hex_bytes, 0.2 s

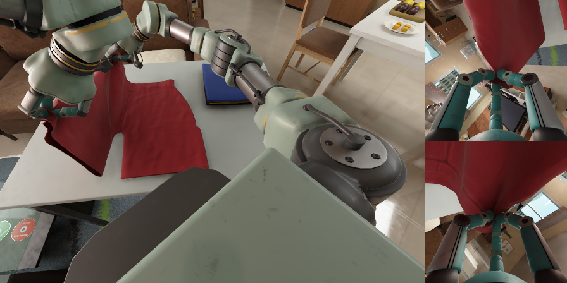R -374 350 616, -85 53 6, -53 -84 -13, 2, tips 0 -12 145, 5 5 143, -6 5 144. L -332 255 245, -74 67 -8, 66 75 7, 4, tips 0 11 144, 8 -5 144, -9 -5 144. Base. Head -41 56. Camera 524, 0 83 55, 100 0 0

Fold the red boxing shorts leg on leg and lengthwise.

8047D37E781C80A804FFF8008008008008008008008008008018517D0800800800FFF800800800800800800800800800800800800800800
